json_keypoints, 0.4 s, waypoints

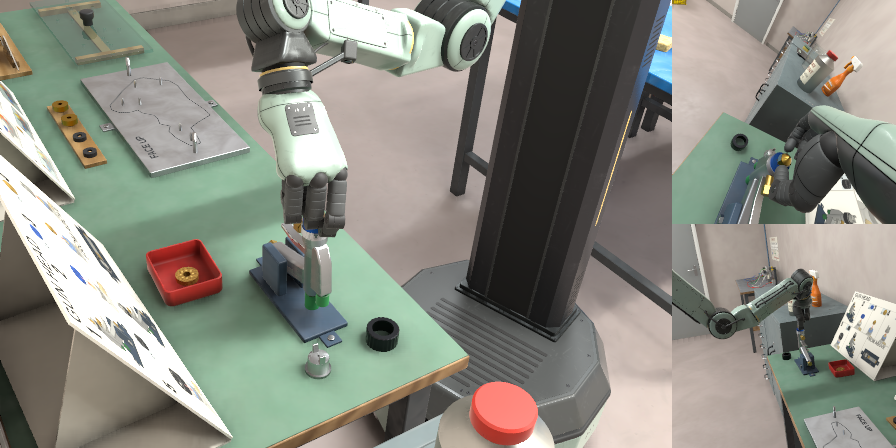R 696 9 168, 0 -1 -100, 51 86 -1, 14, tips 22 33 129, 23 79 130, 8 52 90, -13 49 80. Base. Camera 1302 503 747, -64 -48 -60, -63 77 5
{"arm": {"points": [695.2, 10.2, 288.2, 687.1, -5.6, 168.3, 704.2, 23.3, 168.1], "thumb": [22.2, 33.2, 128.9], "index": [23.1, 79.4, 130.3], "middle": [8.1, 52.3, 89.5], "ring": [-13.3, 48.7, 79.5]}, "base": [0.0, 0.0, 0.000]}

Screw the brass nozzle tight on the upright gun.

{"arm": {"points": [696.2, 10.1, 288.9, 696.3, -6.3, 168.8, 695.6, 27.3, 168.9], "thumb": [22.3, 33.1, 128.9], "index": [22.7, 79.2, 130.2], "middle": [8.1, 52.0, 89.5], "ring": [-13.3, 48.7, 79.6]}, "base": [-0.1, 0.0, 0.000]}
